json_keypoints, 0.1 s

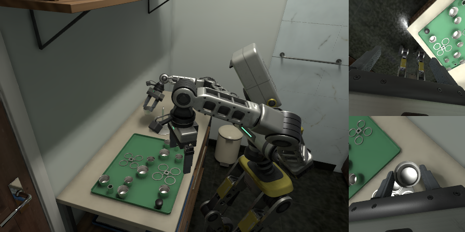R 412 -581 145, 57 25 -78, 40 -92 -1, 56. L 495 176 402, 0 0 -100, 0 -100 0, 110. Base. Camera 706 674 869, -30 -80 -52, -94 33 5
{"right": {"points": [344.0, -611.5, 239.0, 396.8, -546.3, 145.1, 427.3, -616.3, 144.7]}, "left": {"points": [494.6, 176.4, 521.8, 494.6, 111.3, 401.9, 494.6, 241.3, 401.7]}, "base": [0.0, 0.0, 0.000]}

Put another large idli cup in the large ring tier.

{"right": {"points": [304.9, -638.2, 221.0, 349.3, -570.6, 126.3, 384.9, -627.2, 126.1]}, "left": {"points": [494.5, 176.4, 521.9, 494.5, 111.3, 401.9, 494.5, 241.3, 401.9]}, "base": [-0.1, 0.0, 0.000]}
